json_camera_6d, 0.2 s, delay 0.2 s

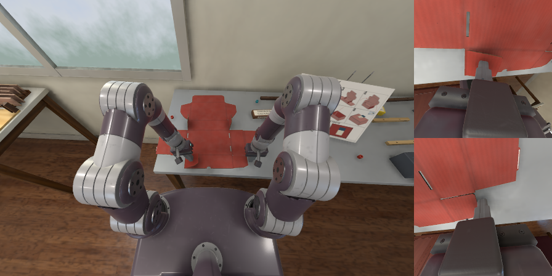R 230 110 765, -1 55 83, 100 2 0, 0. L -85 105 753, 34 58 74, 94 -18 -28, 0. Base. Head 0 57. Camera 720, 0 -54 -84
{"right": {"position": [0.230, 0.110, 0.765], "rotation": [0.016, -0.834, 0.551, 1.000, 0.017, -0.003], "gripper": 0.000}, "left": {"position": [-0.085, 0.105, 0.753], "rotation": [0.031, -0.796, 0.605, 0.942, -0.180, -0.285], "gripper": 0.000}, "base": [0.000, 0.000, 0.000], "head": [0.001, 0.995]}

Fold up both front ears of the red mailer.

{"right": {"position": [0.222, 0.118, 0.775], "rotation": [0.016, -0.834, 0.552, 1.000, 0.013, -0.009], "gripper": 0.000}, "left": {"position": [-0.081, 0.114, 0.764], "rotation": [0.032, -0.795, 0.606, 0.942, -0.179, -0.284], "gripper": 0.000}, "base": [0.000, 0.000, 0.000], "head": [0.001, 0.994]}
